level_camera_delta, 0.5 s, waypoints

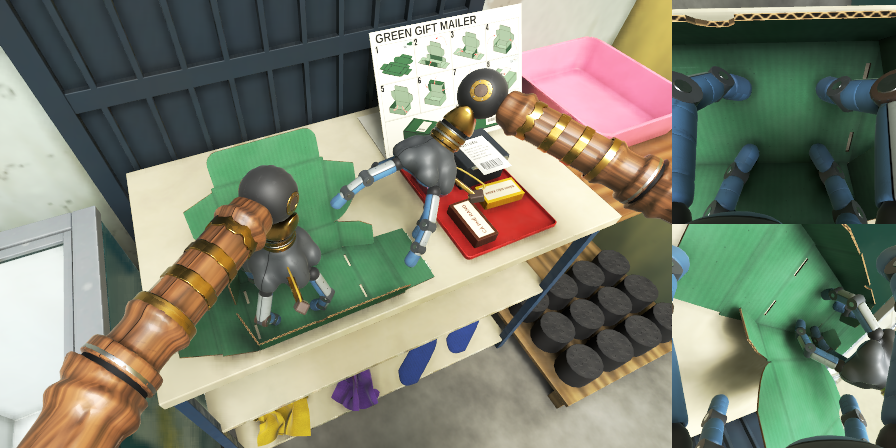R 86 603 490, -57 74 -36, -73 -65 -19, 195, tips 0 -117 176, 115 -1 176, 0 114 176, -114 0 176. L -94 689 375, 0 100 0, -39 0 -92, 90, tips 0 55 178, 55 0 179, 0 -55 179, -55 0 179. Base. Camera 1530, 0 78 62, 100 0 0

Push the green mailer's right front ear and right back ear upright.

R445490494494498507500t500502500i500501500m500500500r499500500 L501511498500501500501t500500500i507502502m500500500r502498500 B500500500
